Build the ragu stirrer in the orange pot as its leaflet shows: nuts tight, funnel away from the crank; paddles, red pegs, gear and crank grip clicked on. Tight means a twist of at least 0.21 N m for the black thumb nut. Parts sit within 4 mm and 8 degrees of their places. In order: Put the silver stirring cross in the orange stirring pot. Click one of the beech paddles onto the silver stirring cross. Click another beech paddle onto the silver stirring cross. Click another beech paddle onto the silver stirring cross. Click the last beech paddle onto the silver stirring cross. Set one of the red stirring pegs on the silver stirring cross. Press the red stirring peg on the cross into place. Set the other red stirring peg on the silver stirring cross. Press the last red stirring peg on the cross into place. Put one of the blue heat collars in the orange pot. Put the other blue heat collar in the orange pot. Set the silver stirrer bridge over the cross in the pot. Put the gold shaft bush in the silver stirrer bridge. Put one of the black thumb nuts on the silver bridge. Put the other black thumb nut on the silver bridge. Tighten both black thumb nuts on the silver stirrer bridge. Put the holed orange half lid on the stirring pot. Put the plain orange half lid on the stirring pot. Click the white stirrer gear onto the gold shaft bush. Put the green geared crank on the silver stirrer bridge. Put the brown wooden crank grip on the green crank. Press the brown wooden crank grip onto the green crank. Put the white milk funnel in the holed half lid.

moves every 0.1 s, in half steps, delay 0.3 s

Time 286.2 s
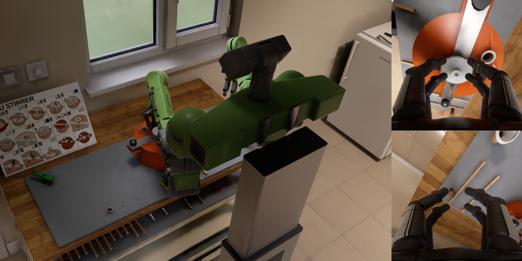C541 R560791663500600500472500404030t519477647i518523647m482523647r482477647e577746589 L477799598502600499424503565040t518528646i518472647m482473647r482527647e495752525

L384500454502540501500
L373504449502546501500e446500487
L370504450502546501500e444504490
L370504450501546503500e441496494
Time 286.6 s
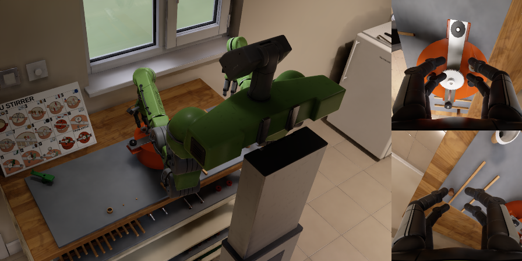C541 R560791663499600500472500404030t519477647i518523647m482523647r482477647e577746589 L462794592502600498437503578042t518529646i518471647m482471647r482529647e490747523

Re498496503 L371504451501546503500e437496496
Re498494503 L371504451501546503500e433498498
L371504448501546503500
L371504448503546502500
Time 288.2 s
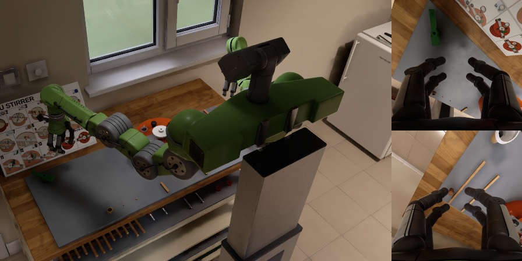C541 R560791662500600500472500404030t519477647i518523647m482523647r482477647e577746589 L383798562500600500529500596042t518529646i518471647m482471647r482529647e446735517

L497500493 B501537500
B500544500
B500544501
B500538501
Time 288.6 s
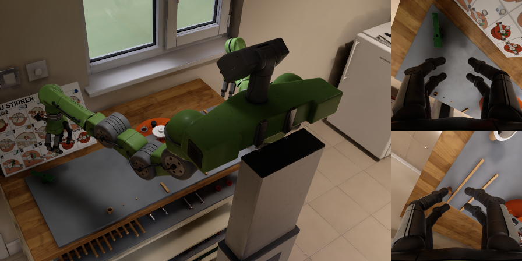C541 R557792660499600499472499404030t519477647i518523647m482523647r482477647e573746586 L379797560499600499529501596042t518529646i518471647m482471647r482529647e443735515

B500524501
B500509500
hold
hold
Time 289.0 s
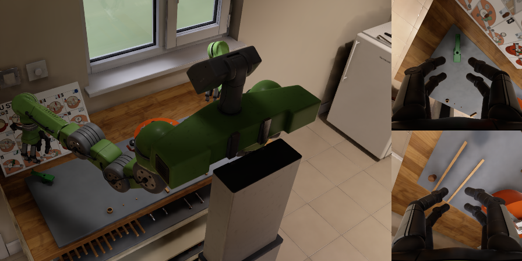C541 R538790648500600501472501404030t519477647i518523647m482523647r482477647e558746576 L361799547501600500529499596042t518529646i518471647m482471647r482529647e428735505

hold
hold
hold
hold
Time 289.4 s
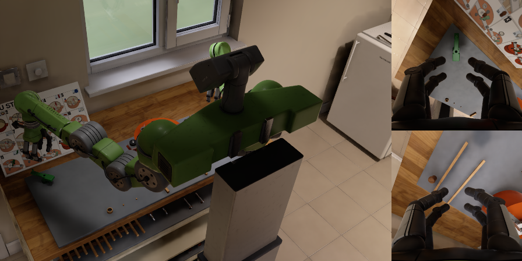C541 R541792650499600500472499404030t519477647i518523647m482523647r482477647e556746575 L364797550499600499529501596042t518529646i518471647m482471647r482529647e426735504

hold
hold
L507496500
R503506499e498506503 L504504498e498504503
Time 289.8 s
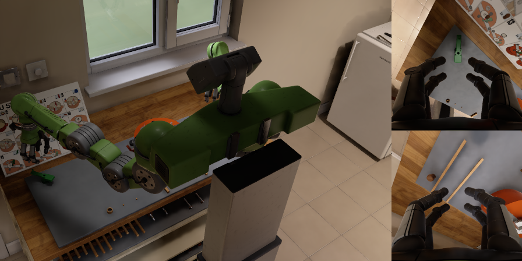C541 R538791648500600500472500404030t519477647i518523647m482523647r482477647e556746575 L361798547500600500529500596042t518529646i518471647m482471647r482529647e426735503

R499518497e498520503 L501518496e498518503
R499532494e498534503 L501534496e498534503
R499544497e498544503 L502546497e498544503
R501554498e498550503 L503554499e498550503
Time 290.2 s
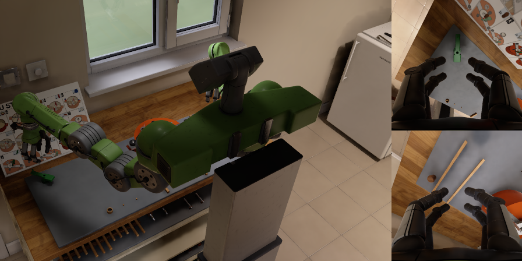C541 R540793649499600500472500404030t519477647i518523647m482523647r482477647e556747575 L362799548500600500529500596042t518529646i518471647m482471647r482529647e426735503

R503552499e498550503 L503550499e498548503
R504544498e498546503 L504542498e498544503
R502538497e498542503 L502538497e499542502
R501530496e498536503 L502530497e498536503
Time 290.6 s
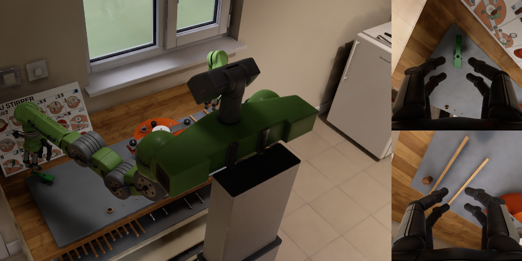C541 R539803649500600500472500404030t519477647i518523647m482523647r482477647e556756575 L362810548500600500529500596042t518529646i518471647m482471647r482529647e426745503

R499514497e497520505 L502514497e498520503
hold
hold
hold
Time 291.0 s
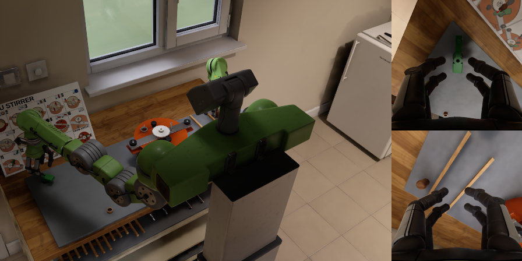C541 R539811649500600500472500404030t519477647i518523647m482523647r482477647e556765575 L362818548500600500529500596042t518529646i518471647m482471647r482529647e426754503

hold
hold
hold
hold
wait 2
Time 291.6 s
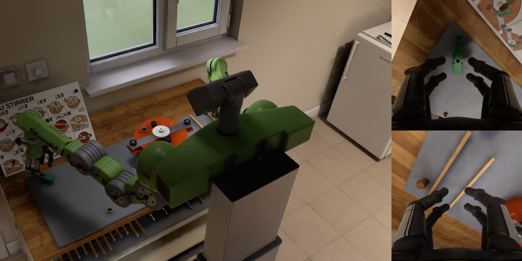C541 R539811649500600500472500404030t519477647i518523647m482523647r482477647e556766575 L362818548500600500529500596042t518529646i518471647m482471647r482529647e426755503

L503498495
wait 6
L504512501e499512502
L505526503
L505538503
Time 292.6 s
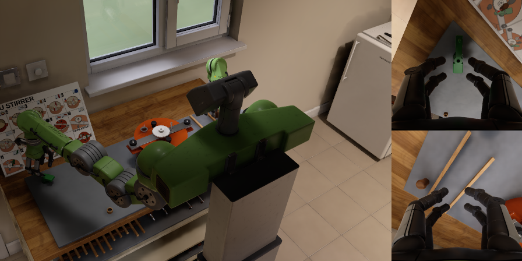C541 R539811649500600500472500404030t519477647i518523647m482523647r482477647e556766575 L362818548500600500529500596042t518529646i518471647m482471647r482529647e426755503

L502540501
L504540498
L502530497
L502516497
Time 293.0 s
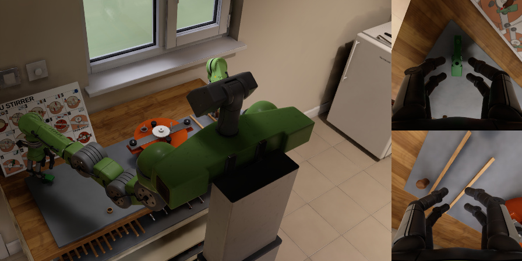C541 R539811649500600500472500404030t519477647i518523647m482523647r482477647e556766575 L363823549500600500529500596042t518529646i518471647m482471647r482529647e426758504

hold
hold
Lt500491500i500510500m500510500r500491500
Lt500484500i500510501m500512500r500488500
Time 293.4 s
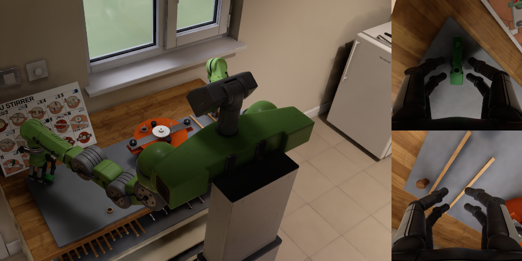C541 R539811649500600500472500404030t519477647i518523647m482523647r482477647e556766575 L363830549500600500529500596042t518529646i518471647m482471647r482529647e426762504

Li500510501m500512500r500488500
Li500511500m500508500
Li500511499m500511499r500490499
Lt500497500m500514497r500485496
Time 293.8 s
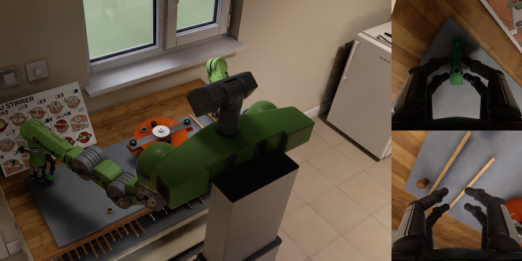C541 R539811649500600500472500404030t519477647i518523647m482523647r482477647e556766575 L363830549500600500529500596023t518517647i518479647m482479647r482521647e426762504

Lt500496500i500510498r500483495
R501498498 Lt500494499i500513496r500481493
Lt500494497i500516494
Lt500493496i500518492
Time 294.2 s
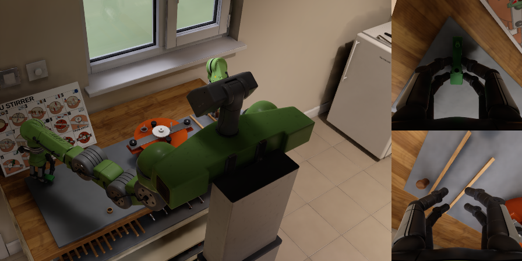C541 R539811649500600500472500404030t519477647i518523647m482523647r482477647e556766575 L363829549500600500529500596013t518514647i518486648m482480649r482520648e426762504

hold
hold
L506482499e502502501
L515464503500494500500e507504500
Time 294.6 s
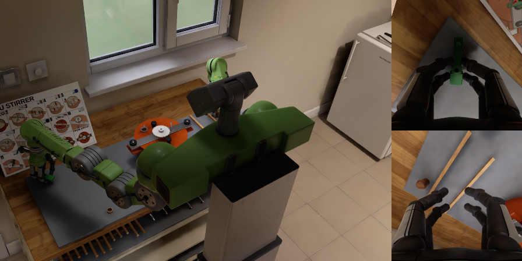C541 R539811649500600500472500404030t519477647i518523647m482523647r482477647e556766575 L363829549500600500529500596011t518514647i518487648m482480649r482519648e426762504

Re498502503 L539452514500480500500e524500504
L567448526500464500500
L594448540500450500500
L614450549501440498500
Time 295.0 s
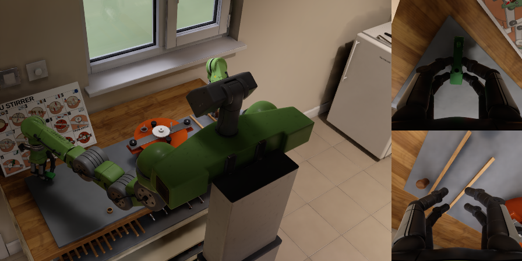C541 R539811649500600500472500404030t519477647i518523647m482523647r482477647e556766575 L365825550500600500526500597011t518515647i518488648m482480649r482519648e427762504

L623448553499434497500
L623450553499432497500
L621450554499434497500
L622450552499434497500
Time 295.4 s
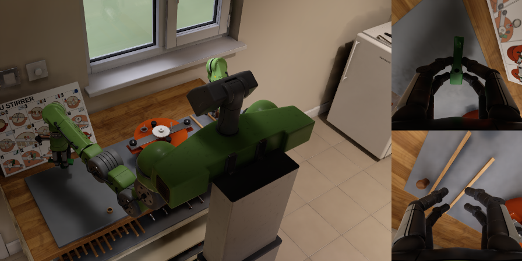C541 R539811649500600500472500404030t519477647i518523647m482523647r482477647e556767575 L386814559499600501487499599011t518515647i518488648m482480649r482519648e439765505

L622448552499432497500
L623448553498432496500
L622450555498434496500
L622450555498434499500
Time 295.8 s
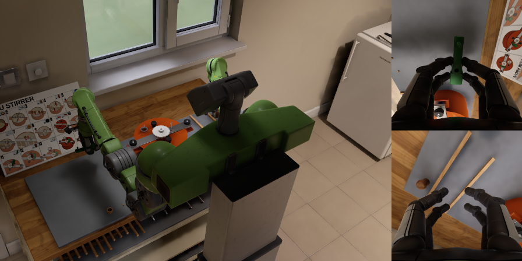C541 R539811649500600500472500404030t519477647i518523647m482523647r482477647e556766575 L412803571499600501441499581011t518515647i518488648m482480649r482519648e452765509

L623456553500432500500
L625462552501432498500
L625470552499432497500
L625476555501430498500
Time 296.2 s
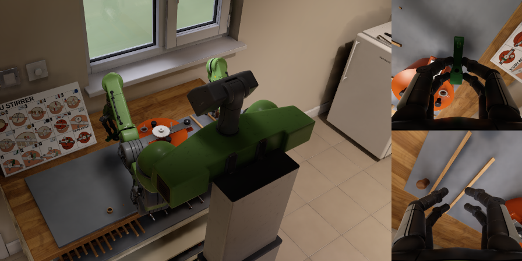C541 R539811649500600500472500404030t519477647i518523647m482523647r482477647e556767575 L438793584499600500409499542011t518515647i518488648m482480649r482519648e464760516

L625478555501430498500
L623478553501432498500
L615484548501436498500
L603490541503442499500e548490543
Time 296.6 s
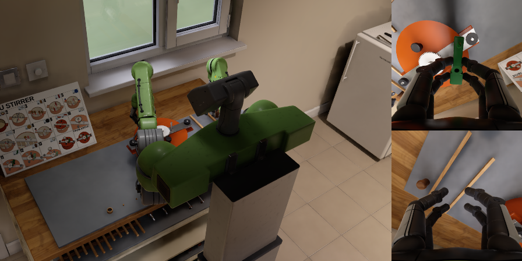C541 R539811649500600500472500404030t519477647i518523647m482523647r482477647e556767575 L465787596499600500400499491011t518515647i518488648m482480649r482519648e476753524

L573502528503460499500e534498528
L540512516504478498500e519504515
L514510505504490498500
hold
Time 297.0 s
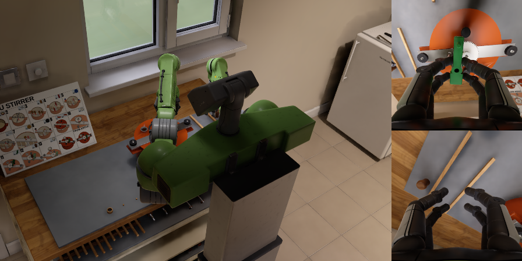C541 R539811649500600500472500404030t519477647i518523647m482523647r482477647e556767575 L489784607499600499414499449011t518515647i518488648m482480649r482519648e488748534

hold
hold
hold
hold
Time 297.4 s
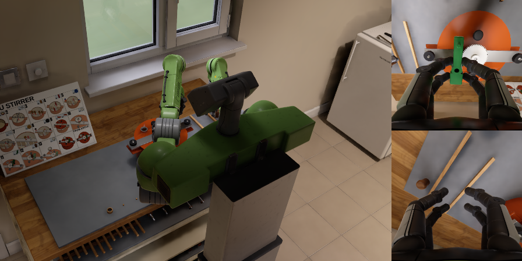C541 R539811649500600500472500404030t519477647i518523647m482523647r482477647e556767575 L492786609500600500418500443011t518515647i518488648m482480649r482519648e490749535

hold
L496498495
hold
hold
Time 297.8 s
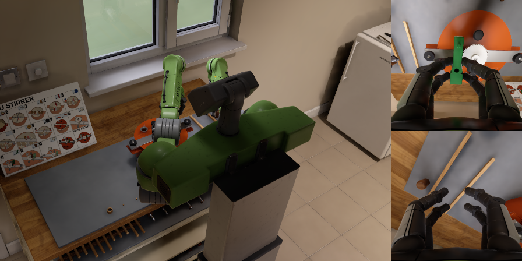C541 R539811649499600500472500404030t519477647i518523647m482523647r482477647e556767575 L493786609500600500418500443011t518515647i518488648m482480649r482519648e490749535

hold
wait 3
L498506496503494502500
L498512496506490502500
L501516496504494501500
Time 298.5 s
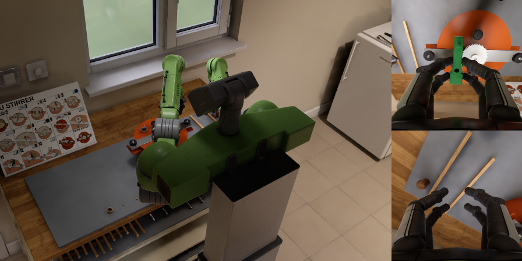C541 R539811649500600500472500404030t519477647i518523647m482523647r482477647e556767575 L492786609500600501418500443011t518515647i518488648m482480649r482519648e490749535

Re499502504 L501518496e499510497
L501524496e498508499
L499530497e497514498
L498532496e499518497
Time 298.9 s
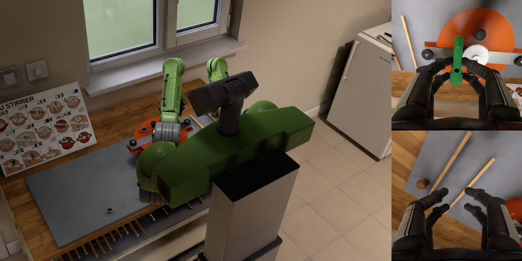C541 R539811649500600500472500404030t519477647i518523647m482523647r482477647e556767575 L492789609499600503420501440011t518515647i518488648m482480649r482519648e490753534

L499530494
L501520496
L501512496
hold
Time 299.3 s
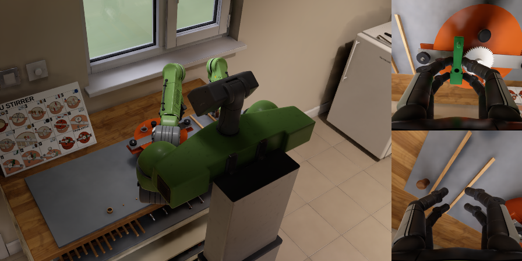C541 R539811649499600500472500404030t519477647i518523647m482523647r482477647e556767575 L492796609499600503420501440011t518515647i518488648m482480649r482519648e490756533

L498500496
hold
hold
L501498496t500510500i500490500m500494500r500506500
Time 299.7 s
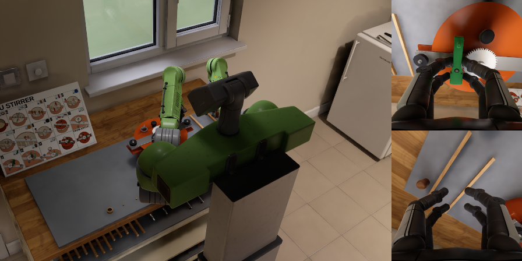C541 R539811649500600500472500404030t519477647i518523647m482523647r482477647e556767575 L492799609499600503420501440011t518515647i518488648m482480649r482519648e490759533

Lt500518499i500490499m500489500r500511500
Lt500517498i500491499m500488500r500512500
Lt500510500i500489500m500493500
Lt500499501i500494500m500501499r500500499
Lt500495501m500504498r500496498
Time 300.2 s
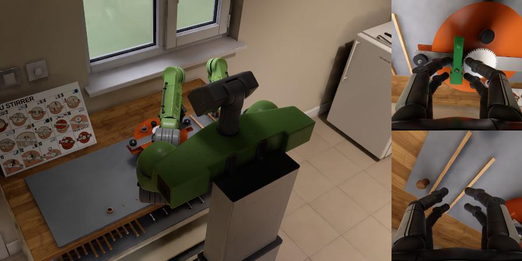C541 R539811649500600500472500404030t519477647i518523647m482523647r482477647e556767575 L492799609499600503420501440030t518527646i518481647m482474649r482525648e490759533

Lr500496499
Lt500497500m500502499
Lr500499500
Lt500499500
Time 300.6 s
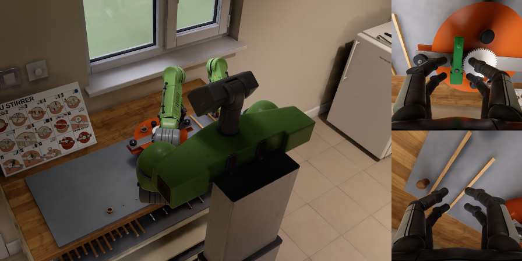C541 R539811649500600500472500404030t519477647i518523647m482523647r482477647e556767575 L492799609499600503420501440039t518529647i518474647m482472647r482528647e490759533

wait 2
R507500507500506500500t500495500i500505500m500505500r500495500 L498482496
R517504521500514500500t500494500i500506500m500506500r500494500 L495464494
R531510543500528500500r500495500e509492543 L481456485
R543516561500538500500e516486555 L463458469
R549520570503542499500e520480560 L432474451498500499500
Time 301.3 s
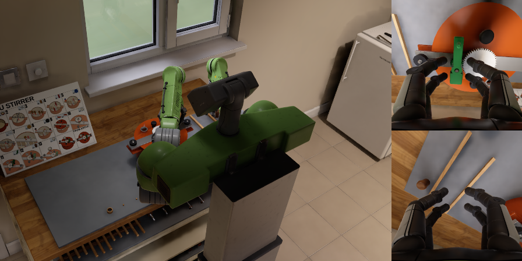C541 R540811650500600500471500404032t519476647i518524647m482524647r482476647e556767576 L492798609499600503420501440037t518526647i518474647m482473647r482526647e490758533

R546524568503542499500 L407492434
R531522546503530499500 L391502422496500499500
R517518524503516499500 L387504420
R509510508 L392504421496500499500
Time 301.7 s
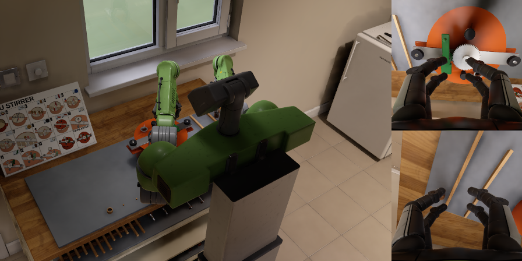C541 R548816662500600499448499415042t519471647i518529647m482529647r482471647e559764587 L484790603499600504420502440037t518526647i518474647m482473647r482526647e486754528

R503502499504502501500 L403504429493500500500
L429504448
L455502467
L478502482
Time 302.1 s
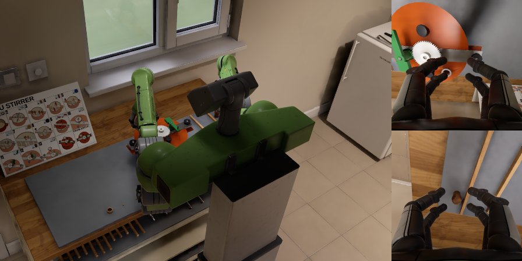C541 R553820670500600498436499424042t519471647i518529647m482529647r482471647e561761593 L461790587500600503420502440037t518526647i518474647m482473647r482526647e476756515

R499498497
hold
hold
hold
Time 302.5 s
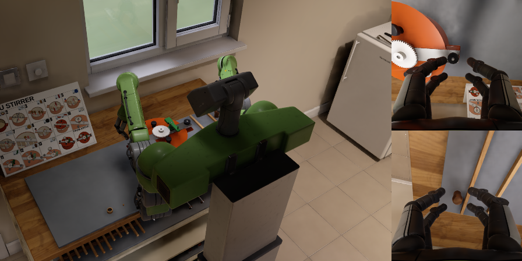C541 R553820670500600500435500424042t519471647i518529647m482529647r482471647e561762593 L450791580500600500420500440037t518526647i518474647m482473647r482526647e472755510

hold
R499496494
hold
hold
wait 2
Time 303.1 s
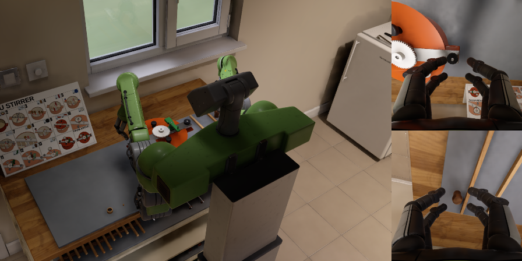C541 R553820670500600500435500424042t519471647i518529647m482529647r482471647e561762593 L450791579500600500420500440037t518526647i518474647m482473647r482526647e472755510

hold
R499514494
R499530494501500498500
R499538494
R498532496
R499520494
R501504496
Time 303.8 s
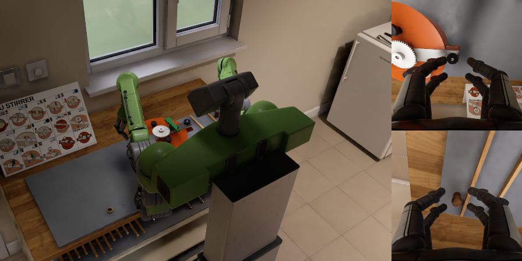C541 R553824669500600500435500424042t519471647i518529647m482529647r482471647e561764592 L450791579500600500420500440037t518526647i518474647m482473647r482526647e472755510

hold
hold
Rm500491500r500509500
Rm500489501r500511501
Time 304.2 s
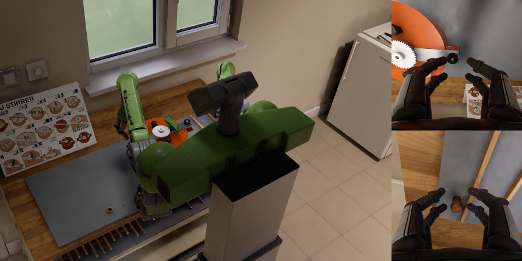C541 R553829669500600500435500424042t519471647i518529647m482529647r482471647e561767592 L450791580500600500420500440037t518526647i518474647m482473647r482526647e472755510

Rm500489501r500511501
Rm500490500r500510500
Rm500488498r500513498
Rm500485497r500515497
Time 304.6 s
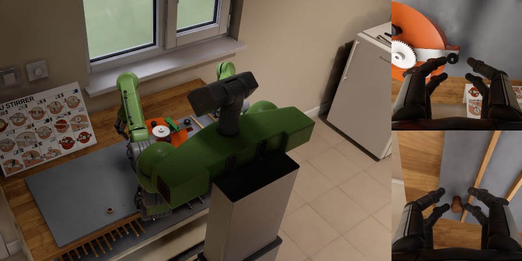C541 R553828669500600500435500424042t519471647i518529647m482521647r482479648e561767592 L450791580500600500420500440037t518526647i518474647m482473647r482526647e472755510

Rr500515496 L499498497
Rm500486496
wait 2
R499482494 L485498490
R494464491 L463498479
R478446480500502500500 L433500464e470510491
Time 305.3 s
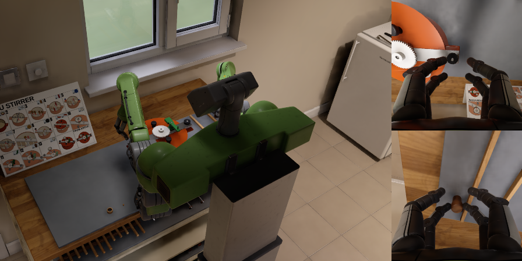C541 R553828669500600501435501424042t519471647i518529647m482519649r482481649e561767592 L450791579500600500420500440037t518526647i518474647m482473647r482526647e472755510

R457434461500504500500 L406500450
R432432441498504499500 L387498442
R411436424498506499500 L381500440
R403438419498508499500 L384498442
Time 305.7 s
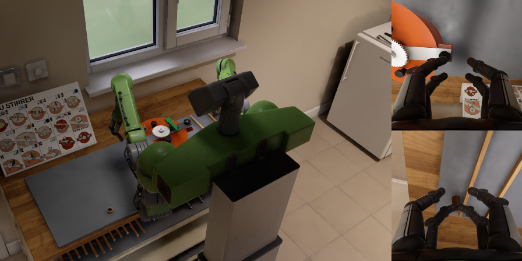C541 R551822668500600500435500424042t519471647i518529647m482507646r482493646e560765591 L442791576500600500420500440037t518526647i518474647m482473647r482526647e469756508

R403438419497508501500 L397498446
R403438419497508501500 L425498461
R404438417497508501500 L454500475
R404438417497506501500 L481498489
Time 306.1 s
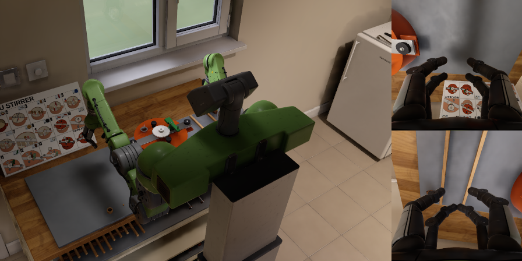C541 R534808654501600501431501427042t519471647i518529647m482507645r482493645e552765580 L417791564501600500420501440037t518526647i518474647m482473647r482526647e458755504

R404438417497506501500 L496496495
R404440417497508501500 L502498497
R401444418497508501500
R398458415497508501500
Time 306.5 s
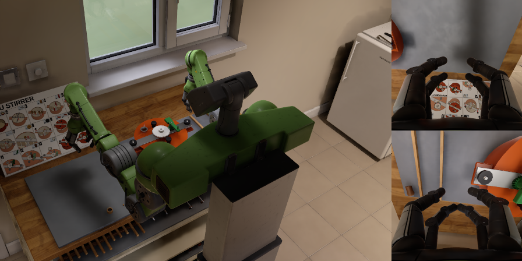C541 R513795636500600502428501431042t519471647i518529647m482507645r482493645e544759570 L405791558501600500420500440037t518526647i518474647m482473647r482526647e452754502

R395474413499508502500
R395484413499508502500
R396486411499508502500
R401486415499506502500
